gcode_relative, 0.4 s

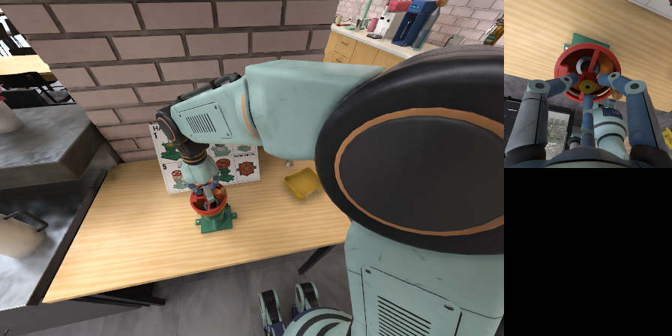R 373 285 197, 0 0 -100, -21 -98 0, 35, tips 0 -25 147, 22 13 147, -22 13 147. Base. Camera 55 197 638, 66 -11 -74, -17 -99 0

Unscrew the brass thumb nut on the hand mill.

G91 G1 X0.0 Y0.0 Z-2.0 A0.0 B0.0 C0.0 S21.1
M100 (thumb) 0.0 7.2 0.0
M100 (index) -5.3 -4.0 0.0
M100 (middle) 6.1 -3.6 0.0
